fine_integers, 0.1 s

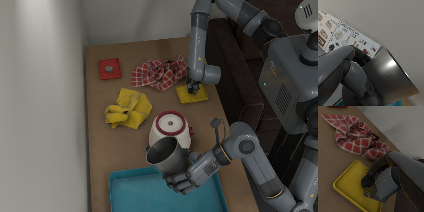R 345 -283 37, 0 -2 -100, 9 -100 2, 26, tips 16 25 123, 25 68 125, 6 66 124, -13 40 63. L 590 244 310, 61 -49 -62, -62 -78 1, 90, tips 16 24 117, 27 -83 125, 6 -82 126, -16 -83 122. Camera 769 745 1241, -16 -62 -77, -97 24 1
34514,-28262,3652,31147,1335,51,2615,1584,2464,12333,2547,6849,12489,560,6608,12413,-1321,4050,6272,58986,24406,30963,24504,-8481,11777,9008,1589,2420,11699,2681,-8275,12519,560,-8201,12597,-1582,-8319,12153

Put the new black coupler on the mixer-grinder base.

35020,-28081,7539,31061,2281,246,1137,1984,4964,11534,2447,5148,11995,560,5508,12013,-1321,4050,5972,58848,24400,31132,24474,-8459,11801,7567,1583,75,12471,2481,-5675,12018,560,-6579,12196,-1681,-7715,12092
